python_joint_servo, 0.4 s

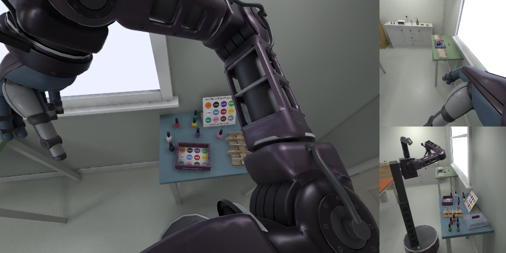R joints 103 24 -61 122 101 -73 79, 300 103 553, -42 35 -84, 76 64 -10, 81, tips 13 -11 103, 20 89 104, 5 90 105, -8 34 55, -18 33 50. Torso joints 805. Base. Camera 117 -35 718, 54 -27 -80, -46 -89 0
arm.servo_j([1.806, 0.418, -1.060, 2.127, 1.770, -1.267, 1.373])
arm.gripper.move(0.081)
arm.move_thumb(0.013, -0.011, 0.103)
arm.move_index(0.020, 0.089, 0.104)
arm.move_middle(0.005, 0.090, 0.105)
arm.move_ring(-0.008, 0.034, 0.055)
arm.move_little(-0.018, 0.033, 0.050)
torso.move(0.805)
base.move(0.000, 0.000, 0.000)

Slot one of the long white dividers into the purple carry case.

arm.servo_j([1.394, 0.629, -0.859, 2.154, 1.660, -1.184, 1.046])
arm.move_thumb(0.013, -0.010, 0.103)
arm.move_little(-0.017, 0.033, 0.050)
torso.move(0.802)
